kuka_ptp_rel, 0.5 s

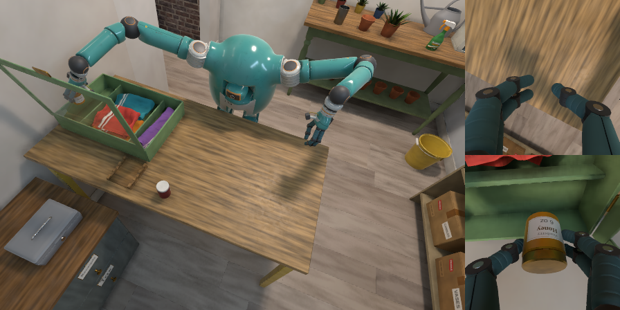R joints 96 113 -91 77 81 -77 0, 364 -773 162, -7 -49 -87, 99 -17 1, 48, tips 0 -32 145, 12 33 146, -12 33 146. L joints 96 118 -62 125 -65 75 -136, 392 363 223, 21 -17 -96, -96 -22 -17, 25, tips 0 22 146, 12 -20 147, -12 -21 146. Torso joints 418. Base. Camera 1131 89 1021, -58 -4 -81, -20 98 9

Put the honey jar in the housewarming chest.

R: PTP_REL {A1 -3.83, A2 -1.66, A3 -2.81, A4 -1.06, A5 1.50, A6 6.18, A7 1.61}
R: GRIP(33.3)
L: GRIP(25.7)
